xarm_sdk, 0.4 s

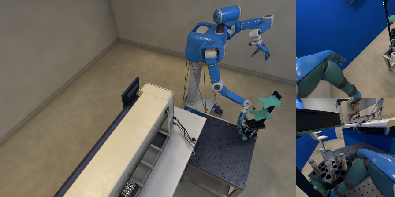R 572 -428 151, 64 -42 -64, -55 -83 0, 96, tips 15 -12 123, 24 106 124, 6 106 125. L 442 10 616, 0 0 -100, -100 0 0, 96, tips 15 12 123, 21 -106 124, 4 -106 125. Base. Camera 423 -1599 1693, -42 50 -76, 83 55 -9
right.set_servo_cartesian([572.5, -427.6, 151.3, 179.9, -50.1, -33.4])
right.set_gripper_position(850)
right.move_thumb(15.0, -11.9, 122.8)
right.move_index(24.0, 106.3, 124.1)
right.move_middle(6.5, 105.8, 125.4)
left.set_servo_cartesian([442.2, 9.9, 616.3, 179.9, 0.1, -90.0])
left.set_gripper_position(850)
left.move_thumb(15.2, 12.0, 123.1)
left.move_index(21.2, -105.6, 124.2)
left.move_middle(4.0, -106.2, 125.3)
base.move(0.0, 0.0, 0.0)

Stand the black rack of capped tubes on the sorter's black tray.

right.set_servo_cartesian([574.2, -429.0, 148.2, 179.9, -49.9, -33.4])
right.move_thumb(15.0, -7.9, 123.7)
right.move_index(23.9, 103.8, 124.7)
right.move_middle(6.4, 103.4, 125.4)
left.set_servo_cartesian([442.2, 10.1, 616.3, 179.9, 0.1, -90.0])
